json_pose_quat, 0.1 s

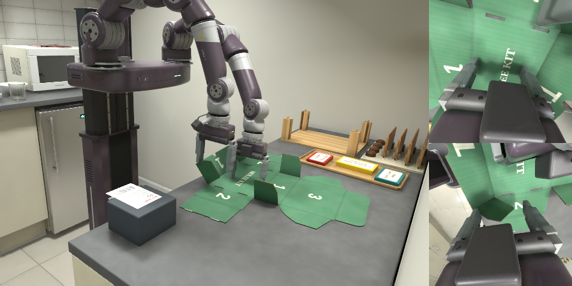R 439 -119 84, -4 0 -100, 100 2 -4, 94. L 508 -24 16, 1 -14 -99, -100 -6 0, 94. Base. Camera 896 -900 443, -48 82 -31, 85 52 5
{"right": {"position": [0.439, -0.119, 0.084], "rotation": [0.013, -0.699, -0.715, 0.013], "gripper": 0.094}, "left": {"position": [0.508, -0.024, 0.016], "rotation": [0.048, 0.726, -0.684, 0.052], "gripper": 0.094}, "base": [0.000, 0.000, 0.000]}

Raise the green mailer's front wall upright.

{"right": {"position": [0.468, -0.119, 0.084], "rotation": [0.003, -0.699, -0.715, -0.001], "gripper": 0.084}, "left": {"position": [0.504, -0.023, 0.002], "rotation": [0.051, 0.725, -0.685, 0.051]}}
